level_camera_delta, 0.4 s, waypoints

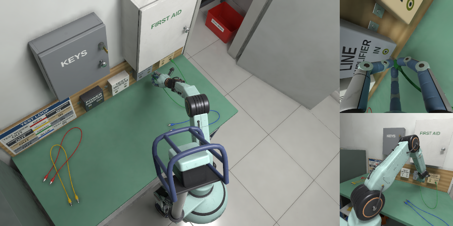R 107 1542 1034, -51 62 60, 40 78 -48, 11, tips 0 -15 143, 13 2 145, -13 2 145. Base. Camera 1677, 12 89 45, 99 -13 0

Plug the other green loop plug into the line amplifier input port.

R494499505501499500489t500501499i489499495m511499495 B499500500
